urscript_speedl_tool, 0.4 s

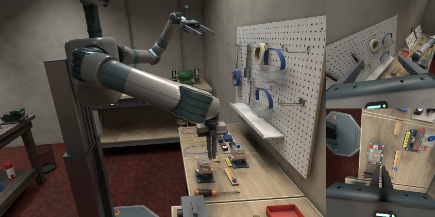R 186 561 902, 1 100 0, 100 -1 1, 8. L 258 6 1355, 63 46 -63, -71 0 -71, 128. Base. Camera 700, -3 32 95, 100 9 0

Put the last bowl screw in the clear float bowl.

speedl(in_tool([-0.011, -0.043, 0.034, 0.00, 0.00, 0.01]), a=5) # right
rq_move(255) # right
speedl(in_tool([0.000, 0.000, 0.000, 0.00, 0.00, 0.00]), a=5) # left
rq_move(0) # left
set_base([0.000, 0.000, 0.000])
